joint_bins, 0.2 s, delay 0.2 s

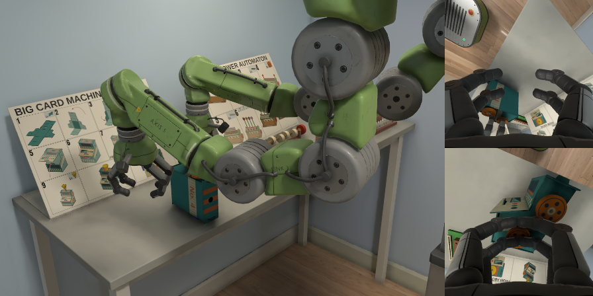R joints -25 32 37 36 46 -128 -39, 600 45 924, 3 2 -100, -34 94 1, 0, tips 18 -9 130, 18 5 130, -18 6 128, -18 -6 128. L joints 13 -3 64 56 71 -149 -93, 538 263 946, 10 -14 -98, 82 57 0, 48, tips 19 32 131, 18 -32 130, -18 -31 130, -18 32 131. Torso joints 718. Base. Camera -282 778 1426, 68 -64 -37, -69 -72 -3

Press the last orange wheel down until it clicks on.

128 129 125 128 126 131 126 0 128 128 128 128 128 128 128 129 128 128 127 128 128 129 127 128 128 128 128 98 128 128 128 128 128 128 128 128 128 128 128 128 128 128 128 128
